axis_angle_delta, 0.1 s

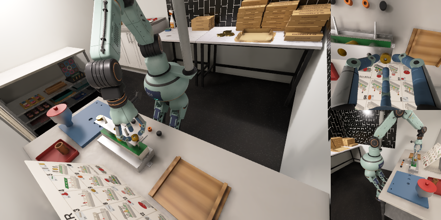R 447 302 982, 0 0 -100, 37 93 0, 33, tips 0 -25 147, 21 13 147, -21 12 147. Base. Camera 616 687 1397, -52 -56 -65, -62 77 -17

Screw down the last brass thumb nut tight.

position: 0.0 0.0 -1.4; rotation: 0.01 -0.02 1.00 2.4; gripper: 3.3; thumb: 0.0 0.0 0.0; index: 0.0 0.0 0.0; middle: -0.1 0.0 0.0
base: 0.0 0.0 0.0
